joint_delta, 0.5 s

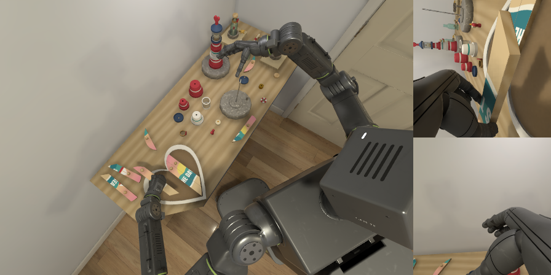R joints 67 33 -42 102 76 -63 60, 555 -15 1269, -12 77 -62, 97 21 7, 81, tips 13 -10 103, 18 89 104, 3 90 105, -11 90 102, -24 88 86. L joints -53 58 29 116 82 -26 -82, 381 428 932, 55 31 -77, -48 88 1, 17, tips 12 -19 104, 12 -59 105, 6 -37 53, -9 -36 47, -18 -35 43. Torso joints 819. Base. Camera 166 244 1792, 32 -13 -94, -44 -90 -3

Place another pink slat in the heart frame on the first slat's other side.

R500499499498499500500500 L507330415590296477534485t501485496i502515496m500501501r500500500l500500500 B500500500
